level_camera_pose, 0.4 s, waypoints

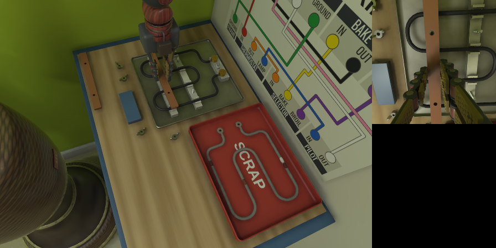R -38 570 452, 0 100 0, 93 0 37, 21. Camera 651, 6 89 44, 100 -7 0
R490642363500600500593500537021

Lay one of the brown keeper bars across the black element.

R491647363500600500593500537013
